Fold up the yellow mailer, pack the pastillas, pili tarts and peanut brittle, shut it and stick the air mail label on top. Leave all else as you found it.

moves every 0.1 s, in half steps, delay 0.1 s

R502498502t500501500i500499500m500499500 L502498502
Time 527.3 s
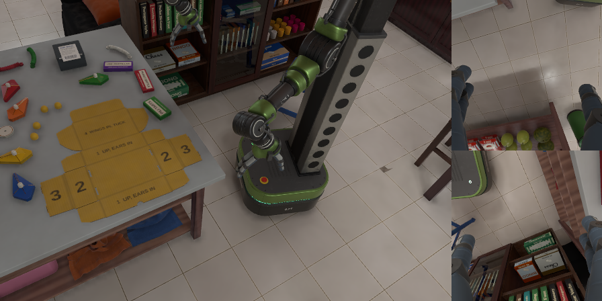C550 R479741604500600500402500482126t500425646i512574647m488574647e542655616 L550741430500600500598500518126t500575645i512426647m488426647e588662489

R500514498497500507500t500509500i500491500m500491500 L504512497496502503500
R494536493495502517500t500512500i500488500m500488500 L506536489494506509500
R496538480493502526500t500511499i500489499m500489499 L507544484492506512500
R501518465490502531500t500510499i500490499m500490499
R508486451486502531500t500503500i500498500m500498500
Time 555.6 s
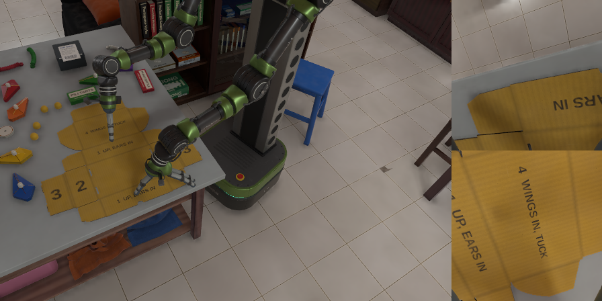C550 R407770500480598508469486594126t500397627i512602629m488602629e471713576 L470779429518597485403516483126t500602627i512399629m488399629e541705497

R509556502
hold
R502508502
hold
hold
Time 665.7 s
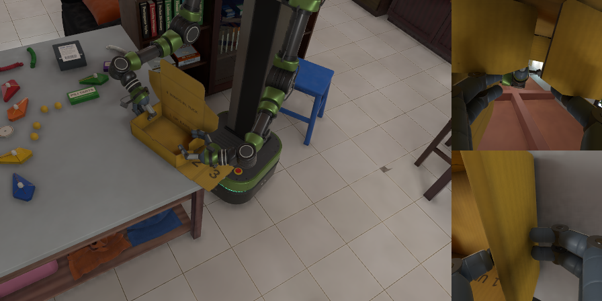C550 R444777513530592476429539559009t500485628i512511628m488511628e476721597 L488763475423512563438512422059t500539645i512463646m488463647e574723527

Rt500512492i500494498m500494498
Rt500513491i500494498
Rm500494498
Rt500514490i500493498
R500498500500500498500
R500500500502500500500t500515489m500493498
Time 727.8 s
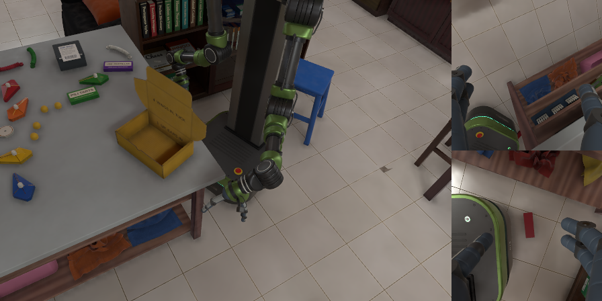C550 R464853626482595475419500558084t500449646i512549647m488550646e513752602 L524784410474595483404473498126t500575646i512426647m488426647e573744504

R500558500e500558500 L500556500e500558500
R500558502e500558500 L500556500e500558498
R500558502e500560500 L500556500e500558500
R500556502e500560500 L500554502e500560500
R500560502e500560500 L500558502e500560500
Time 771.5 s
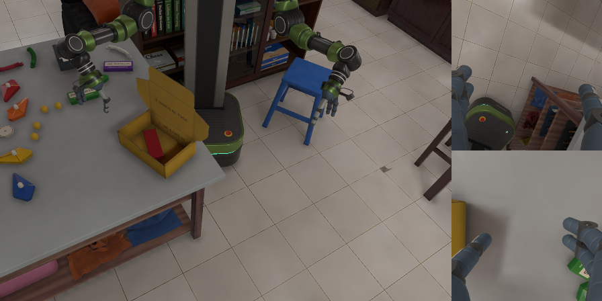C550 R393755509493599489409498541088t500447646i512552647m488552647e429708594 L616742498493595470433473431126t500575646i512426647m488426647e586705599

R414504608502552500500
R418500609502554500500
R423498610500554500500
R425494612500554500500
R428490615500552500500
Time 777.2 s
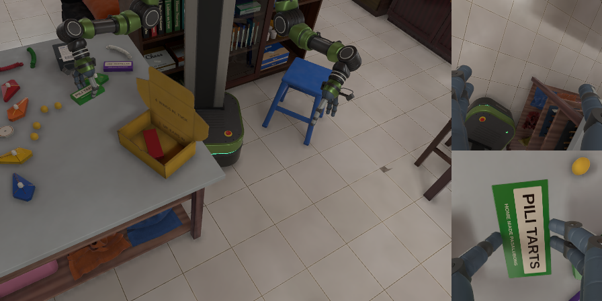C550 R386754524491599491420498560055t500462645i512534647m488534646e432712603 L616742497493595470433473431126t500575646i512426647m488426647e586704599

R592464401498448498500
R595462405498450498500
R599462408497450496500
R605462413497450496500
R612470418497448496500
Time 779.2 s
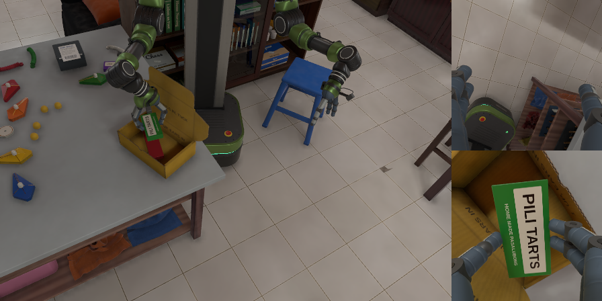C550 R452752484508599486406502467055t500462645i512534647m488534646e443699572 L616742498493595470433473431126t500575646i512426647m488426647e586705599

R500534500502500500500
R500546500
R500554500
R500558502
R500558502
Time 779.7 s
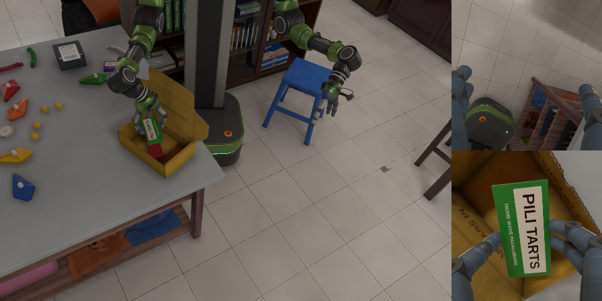C550 R452759484508599487406503467055t500462645i512534647m488534646e443698571 L616742498493595470433473431126t500575646i512426647m488426647e586705599

R500556502
R500550502500500502500
R500542502
R500534500
R500526500
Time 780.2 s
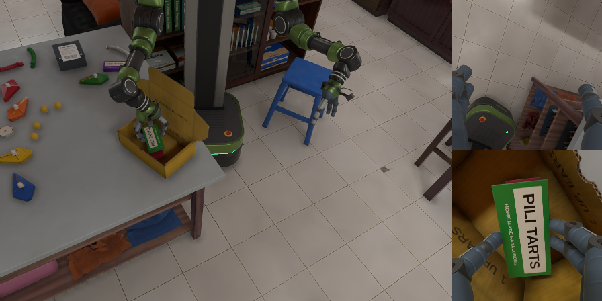C550 R452769484507599487406503467055t500462645i512534647m488534646e443697569 L616742498493595470433473431126t500575646i512426647m488426647e586705599

R500516500500500500500
hold
hold
hold
hold
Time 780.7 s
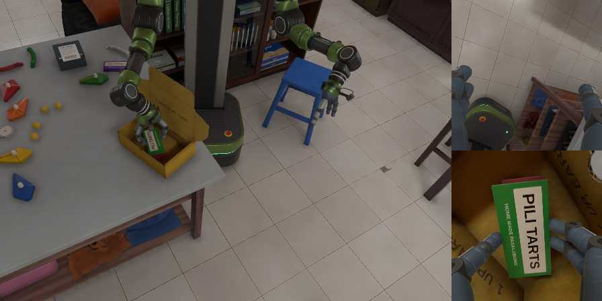C550 R452772483507599487406502467055t500462645i512534647m488534646e443696568 L616742498493595470433473431126t500575646i512426647m488426647e586705599

R498500502
R498504502t500508499i500493499m500493499
Rt500503500i500498500m500498500
Rt500499500i500501500m500501500
Rt500498500i500502500m500502500
Rt500497500i500503500m500503500
Rt500496500i500504500m500504500
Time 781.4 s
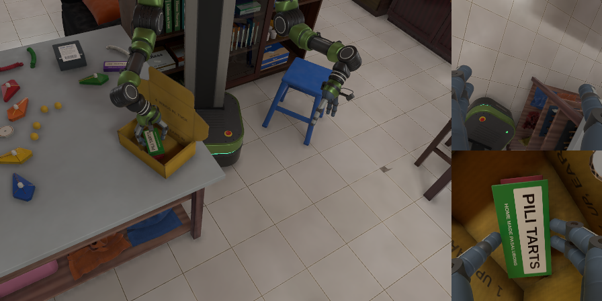C550 R452773483507599487406502467059t500460645i512536647m488536647e443696568 L616742498493595470433473431126t500575646i512426647m488426647e586705599

Rt500495500i500506500m500506500
Rt500498500
Rm500503500
Rm500501500
hold
hold
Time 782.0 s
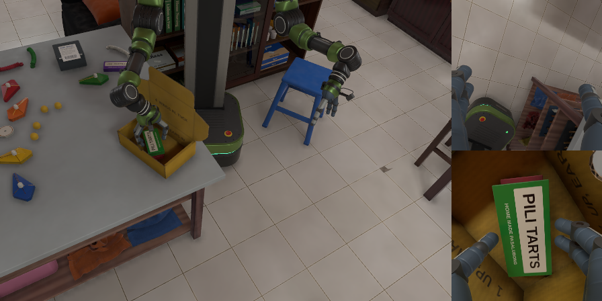C550 R452773483507599487406502467069t500456645i512542647m488542647e443696568 L616742498493595470433473431126t500575646i512426647m488426647e586705599

R500492502
R500458502
R498418502
R493390506
R482386510500502500500t500496500i500504500m500505500
R453408520500512502500t500494500i500507500m500507500
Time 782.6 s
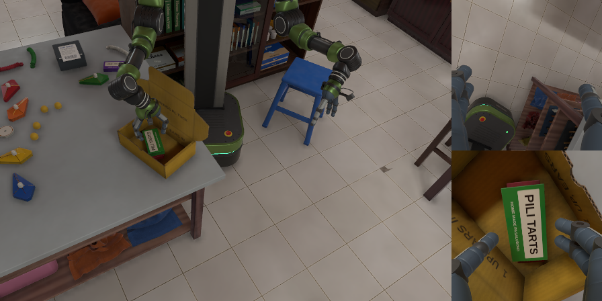C550 R452762483507599487406502467069t500456645i512542647m488542647e443697570 L616742497493595470433473431126t500575646i512426647m488426647e586705599

R421440531500522502500
R392470543499532504500
R374488553499538504500
R368500562499540504500
R367506570499542504500
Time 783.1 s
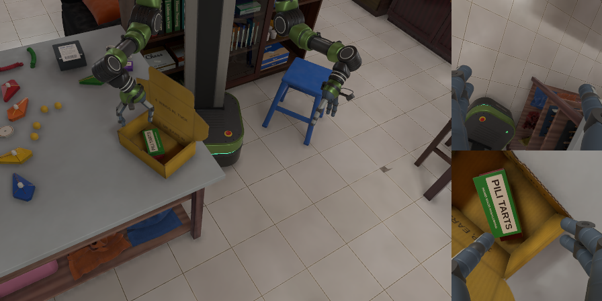C550 R433753491502599486401500485081t500450645i512549647m488549647e438703580 L616742498493595470433473431126t500575646i512426647m488426647e586705599

R373512577499542504500
R379516586499542504500
R385520595499544504500
R390524602501544504500
R398524611501546504500
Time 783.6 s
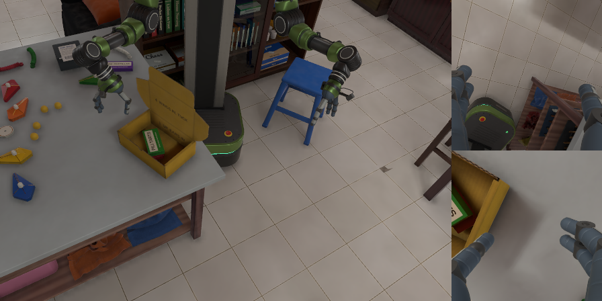C550 R410756506496599485401498513081t500450645i512549647m488549647e434709594 L616742498493595470433473431126t500575646i512426647m488426647e586705599

R408522617503546504500
R416518626503548504500
R425512630502548502500
R432508637502548502500
R441504639502550500500
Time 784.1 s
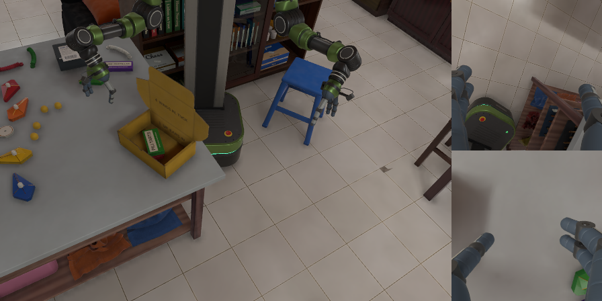C550 R393759530491599488410497543081t500450645i512549647m488549647e437714610 L616742498493595470433473431126t500575646i512426647m488426647e586704599

R452502641502550500500
R460500643502552500500
R472500643504552497500
R483500642504552497500
R492498640502552498500
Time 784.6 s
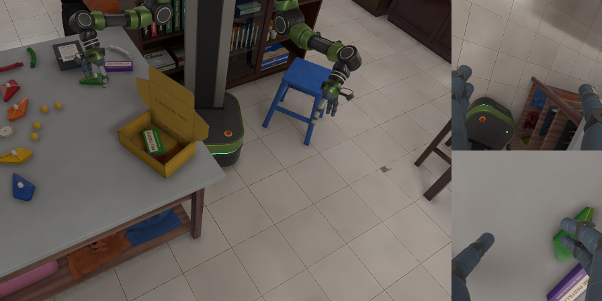C550 R385760554489599492427497568081t500450645i512549647m488549647e445716621 L616742498493595470433473431126t500575646i512426647m488426647e586704599

R502496636502552498500
R511492633502552498500
R518488627503552495500
R526484623503552495500
R529478619503552495500
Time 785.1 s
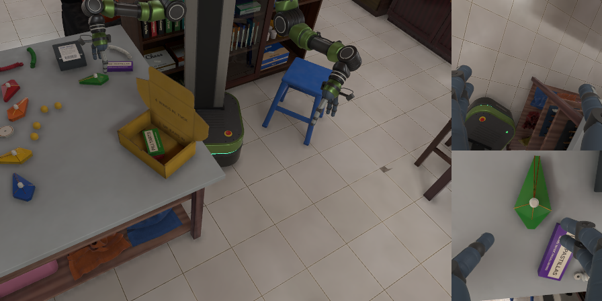C550 R387758581490599497457498590081t500450645i512549647m488549647e464715631 L616742498493595470433473431126t500575646i512426647m488426647e586704599

R532474616504552497500
R531470610504550497500
R525478583502538500500
R514486550502522500500
R506494521
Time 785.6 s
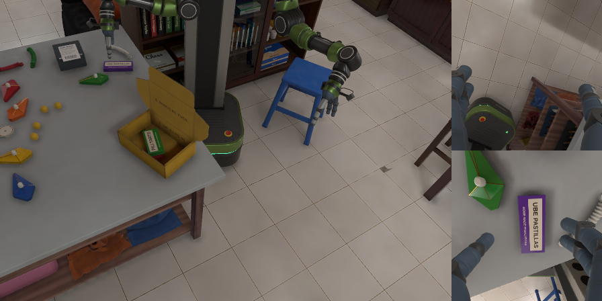C550 R392754599491600501483498599081t500450645i512549647m488549647e476713631 L616742498493595470433473431126t500575646i512426647m488426647e586704599

hold
hold
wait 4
R496502503
hold
hold
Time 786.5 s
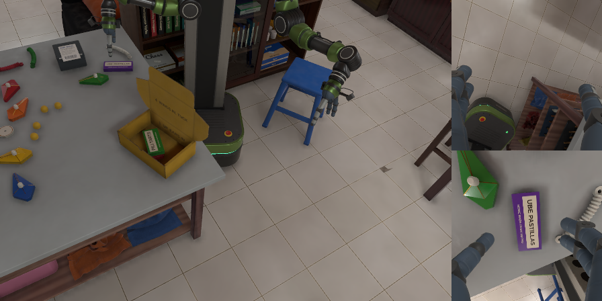C550 R392754601491600502485497599081t500450645i512549647m488549647e478712630 L616742498493595470433473431126t500575646i512426647m488426647e586704599

hold
hold
R509532504500500498500t500502500m500499500
R518564507t500506500i500497500m500496500
R524592509499502496500t500504500i500496500m500495500
R524600509
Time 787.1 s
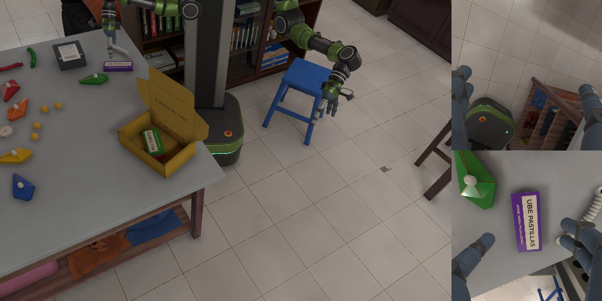C550 R393757601492600502485497599078t500453645i512549647m488548647e479712630 L616742498493595470433473431126t500575646i512426647m488426647e586704599

R520592508t500503500
R513582505t500509500i500495500m500494500
R507574503t500499500i500499500m500499500
R502566502t500497500m500501500
R500548502
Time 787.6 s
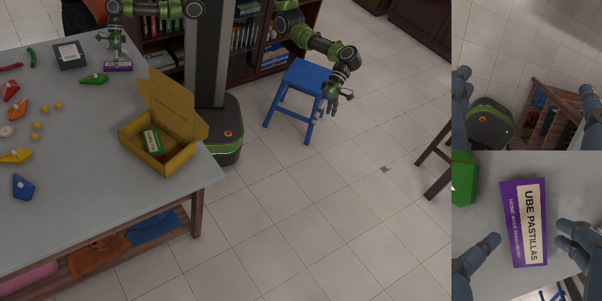C550 R397774602493600501486498599066t500459646i512543647m488542647e483711630 L616742498493595470433473431126t500575646i512426647m488426647e586704599

hold
hold
Rt500504500i500496500m500496500
Rt500505500m500495500
Rt500505500i500495500m500495500
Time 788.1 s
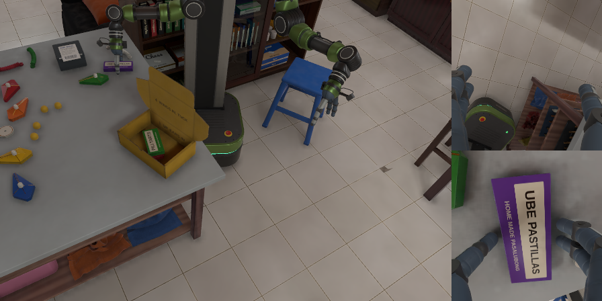C550 R397780602493600501486498599070t500456646i512544647m488543647e483711630 L616742498493595470433473431126t500575646i512426647m488426647e586704599

Rt500505500i500495500m500495500
Rt500505500i500495500m500495500
Rt500505500i500495500m500495500
Rt500505500i500495500m500495500
Rt500501500i500494500m500499500
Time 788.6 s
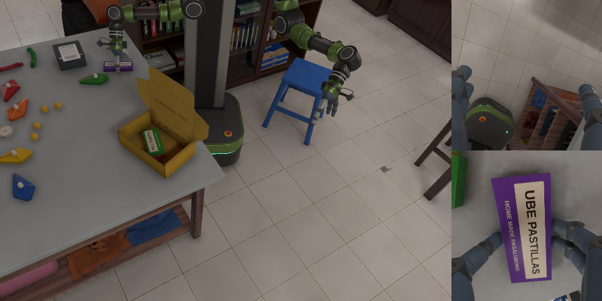C550 R397780602493600501486498599054t500464646i512535647m488535647e483711630 L616742498493595470433473431126t500575646i512426647m488426647e586704599

Rt500503499i500498499m500498499
Rt500508499i500495499m500494499
Rt500514497i500491498m500490498
Rt500514497i500490498
Rt500514497i500489498m500489498
Ri500488498m500488498
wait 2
R498490502
R498480502
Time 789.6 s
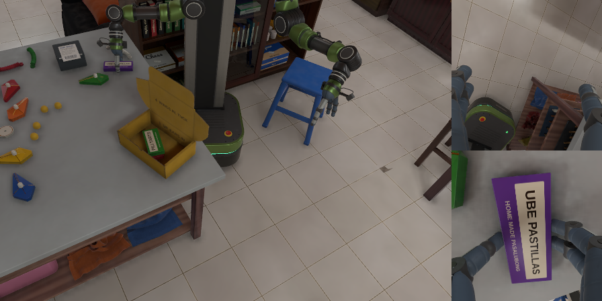C550 R397780602493600501486498599051t500466645i512534647m488534646e483711630 L616742498493595470433473431126t500575646i512426647m488426647e586704599

R498462502
R500452502
R498458500
hold
R498488500
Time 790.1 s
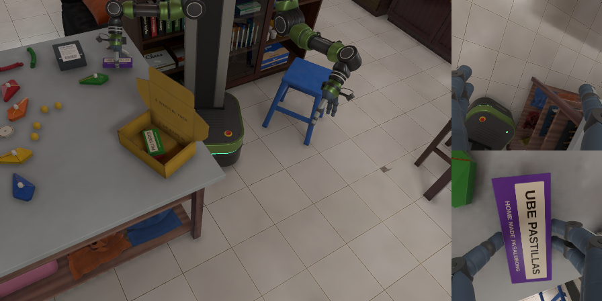C550 R397774602493600501486498599051t500466645i512534647m488534646e483710630 L616742498493595470433473431126t500575646i512426647m488426647e586704599

hold
hold
hold
R498472502
R500444498500498500500
R499426486500492500500
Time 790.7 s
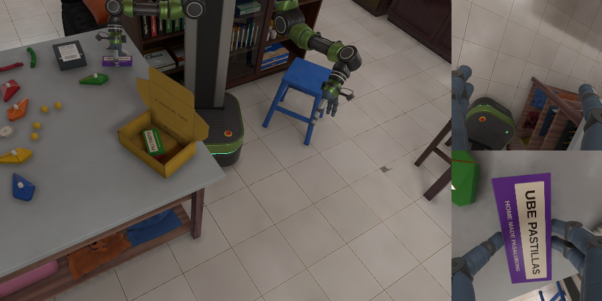C550 R397772602493600501486498599051t500466645i512534647m488534646e483711630 L616742498493595470433473431126t500575646i512426647m488426647e586704599

R500424469500484498500
R498436443498472498500
R500448420498460498500
R500460402498452500500
R502468391498448500500
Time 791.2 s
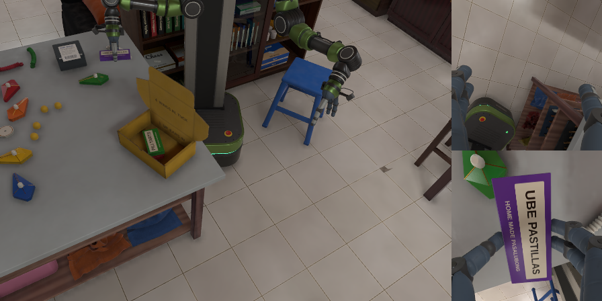C550 R397759595493600500474498597051t500466645i512534647m488534646e479712633 L616742498493595470433473431126t500575646i512426647m488426647e586704599

R505472385496448501500
R506476380496448501500
R509478376496448503500
R510480371498446502500
R513480367499446504500
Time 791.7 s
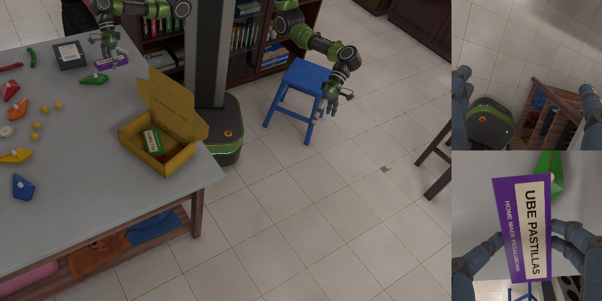C550 R398754573492600497444498583051t500466645i512534647m488534646e464715634 L616742498493595470433473431126t500575646i512426647m488426647e586704599

R514482362499446504500
R520484359497448505500
R524484358495448505500
R530486359495448505500
R534486360493446506500
